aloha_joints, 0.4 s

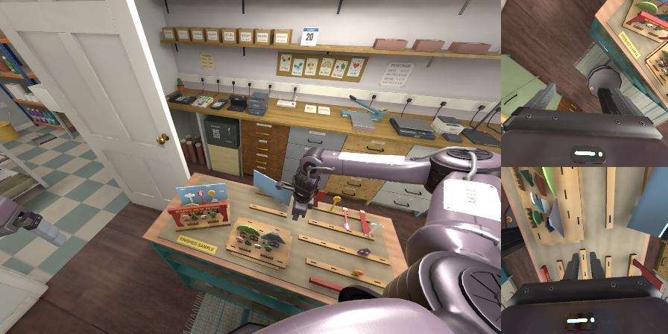R joints 86 70 -107 105 -70 -7 -107, 411 -343 166, 1 0 -100, 77 -64 1, 20. L joints -15 135 20 113 -70 39 134, 418 343 431, 0 0 -100, -1 -100 0, 110. Torso joints 895. Base. Head -22 42. Camera 120 -20 776, 69 -29 -67, -38 -93 1
[-0.267, 2.364, 0.357, 1.966, -1.214, 0.680, 2.342, 1.00, 1.493, 1.222, -1.860, 1.829, -1.217, -0.119, -1.859, 0.19, 0.895, 0.000, 0.000, 0.000, -0.388, 0.735]

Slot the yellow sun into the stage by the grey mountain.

[-0.268, 2.363, 0.355, 1.964, -1.214, 0.678, 2.340, 1.00, 1.543, 1.321, -1.918, 1.563, -1.194, 0.001, -2.207, 0.19, 0.895, 0.000, 0.000, 0.000, -0.387, 0.735]
